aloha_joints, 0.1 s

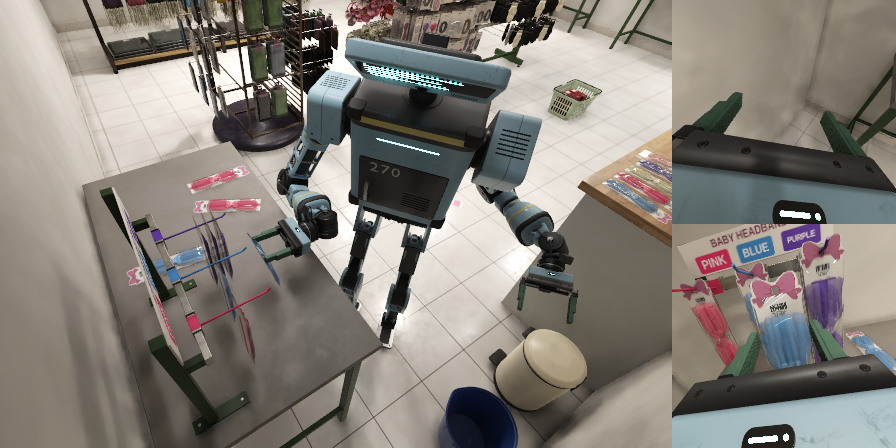R joints 15 26 -37 128 -70 -83 -110, 428 -293 221, 80 -59 9, -59 -80 1, 68. L joints -26 6 49 128 -94 43 -66, 277 481 142, 96 -2 -28, -8 -98 -19, 110. Torso joints 489. Base. Camera 939 67 996, -64 -20 -74, -35 94 5
[-0.462, 0.098, 0.860, 2.243, -1.646, 0.745, -1.145, 1.00, 0.255, 0.459, -0.645, 2.229, -1.229, -1.448, -1.918, 0.62, 0.489, 0.000, 0.000, 0.000]

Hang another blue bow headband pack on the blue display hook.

[-0.463, 0.098, 0.860, 2.243, -1.646, 0.745, -1.145, 1.00, 0.338, 0.416, -0.704, 2.122, -1.384, -1.413, -1.861, 0.61, 0.489, 0.000, 0.000, 0.000]
